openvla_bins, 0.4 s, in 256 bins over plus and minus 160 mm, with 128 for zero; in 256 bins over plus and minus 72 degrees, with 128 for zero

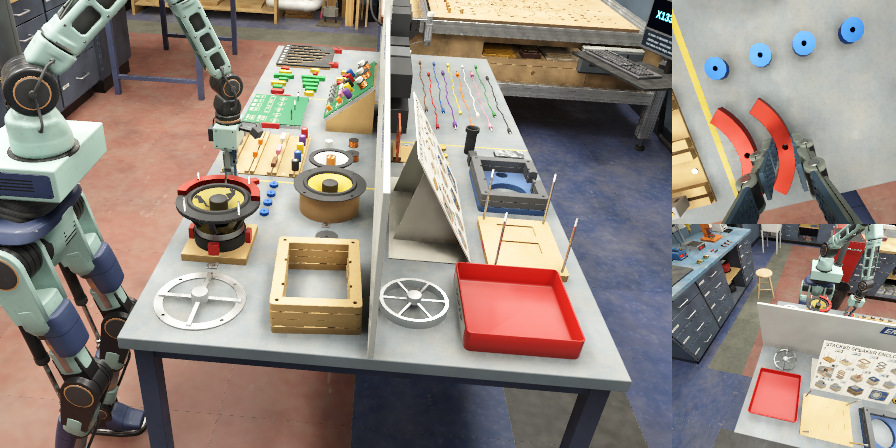R -284 -109 1682, -4 85 53, -7 52 -85, 21. Base. Camera 831, 4 -85 -53

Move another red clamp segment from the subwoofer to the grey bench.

128 129 128 128 128 128 63 128 128 128
